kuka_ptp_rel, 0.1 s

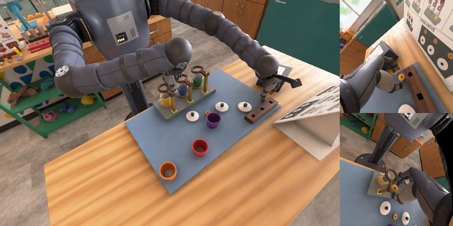R joints 86 15 -77 74 118 -103 -95, 481 -18 176, 6 3 -100, -94 35 -5, 18, tips 15 31 124, 24 64 125, 6 63 125, -10 43 56, -22 42 51. L joints 79 18 -81 36 44 -96 107, 699 343 53, 0 0 -100, 0 -100 0, 36, tips 15 -21 124, 24 -72 125, 6 -72 126, -10 -40 66, -21 -39 60. Torso joints 702. Base. Camera 860 -269 589, -54 32 -78, 61 78 -10

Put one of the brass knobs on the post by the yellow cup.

R: PTP_REL {A1 -0.11, A2 0.00, A3 -0.03, A4 0.01, A5 -0.10, A6 0.07, A7 -0.06}
R: GRIP(2.8)
L: PTP_REL {A1 0.00, A2 0.03, A3 0.00, A4 0.07, A5 0.00, A6 -0.03, A7 0.03}
L: GRIP(35.2)
